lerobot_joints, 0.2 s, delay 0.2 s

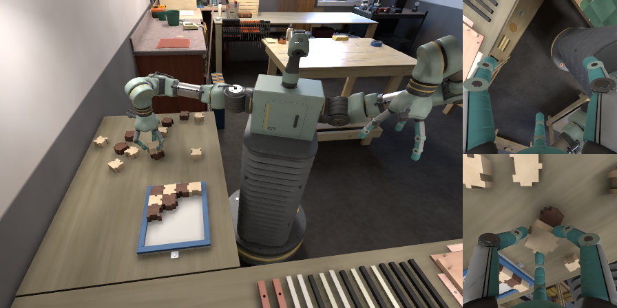R joints 82 96 -60 116 -134 141 13, 283 -516 88, -1 0 -100, -70 72 0, 47, tips 0 -31 146, 28 16 146, -28 16 146. L joints 152 56 -108 109 -104 145 -92, 318 310 291, 0 0 -100, 0 -100 0, 142, tips 0 82 147, 71 -41 147, -71 -41 147. Torso joints 249. Base. Camera 982 -50 703, -75 -14 -64, -21 98 3
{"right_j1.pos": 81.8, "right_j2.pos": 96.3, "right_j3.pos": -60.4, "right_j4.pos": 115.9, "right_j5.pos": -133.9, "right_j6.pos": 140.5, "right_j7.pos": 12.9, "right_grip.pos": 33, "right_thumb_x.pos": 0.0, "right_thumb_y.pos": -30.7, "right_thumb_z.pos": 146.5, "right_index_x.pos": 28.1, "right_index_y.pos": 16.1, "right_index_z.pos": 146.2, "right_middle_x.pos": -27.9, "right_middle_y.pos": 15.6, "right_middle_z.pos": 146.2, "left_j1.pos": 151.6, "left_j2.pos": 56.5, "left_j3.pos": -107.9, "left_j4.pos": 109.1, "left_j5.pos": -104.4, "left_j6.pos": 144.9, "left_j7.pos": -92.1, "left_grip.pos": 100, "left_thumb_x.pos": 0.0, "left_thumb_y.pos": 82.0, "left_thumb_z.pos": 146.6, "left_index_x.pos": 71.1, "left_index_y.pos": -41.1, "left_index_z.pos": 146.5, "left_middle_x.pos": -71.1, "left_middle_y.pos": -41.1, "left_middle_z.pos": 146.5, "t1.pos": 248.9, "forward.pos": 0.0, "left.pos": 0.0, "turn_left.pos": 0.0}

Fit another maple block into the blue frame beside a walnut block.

{"right_j1.pos": 91.2, "right_j2.pos": 73.5, "right_j3.pos": -70.1, "right_j4.pos": 102.6, "right_j5.pos": -141.0, "right_j6.pos": 143.1, "right_j7.pos": -7.4, "right_grip.pos": 23, "right_thumb_x.pos": 0.0, "right_thumb_y.pos": -19.8, "right_thumb_z.pos": 143.0, "right_index_x.pos": 13.8, "right_index_y.pos": 8.3, "right_index_z.pos": 141.3, "right_middle_x.pos": -13.5, "right_middle_y.pos": 7.5, "right_middle_z.pos": 140.8, "left_j1.pos": 151.7, "left_j2.pos": 56.6, "left_j3.pos": -107.8, "left_j4.pos": 109.2, "left_j5.pos": -104.5, "left_j6.pos": 145.2, "left_j7.pos": -92.2, "left_grip.pos": 100, "left_thumb_x.pos": 0.0, "left_thumb_y.pos": 82.0, "left_thumb_z.pos": 146.6, "left_index_x.pos": 71.1, "left_index_y.pos": -41.1, "left_index_z.pos": 146.5, "left_middle_x.pos": -71.1, "left_middle_y.pos": -41.1, "left_middle_z.pos": 146.5, "t1.pos": 248.6, "forward.pos": 0.0, "left.pos": 0.0, "turn_left.pos": 0.0}
